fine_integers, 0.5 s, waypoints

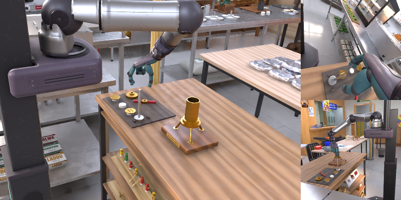R 430 201 195, 0 0 -100, -71 70 0, 62, tips 15 8 125, 24 85 126, 6 85 125, -10 40 66, -22 40 59. Base. Camera -172 -894 750, 46 77 -45, 87 -49 5
43026,20143,19474,12126,-28958,15,6199,1464,818,12452,2370,8528,12567,605,8505,12509,-975,4008,6570,-2163,3956,5901,0,0,0

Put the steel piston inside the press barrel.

42772,20387,19303,12286,-28876,-9,6192,1434,829,12457,2366,8526,12565,609,8510,12504,-978,3999,6568,-2141,3953,5842,-21,-12,1
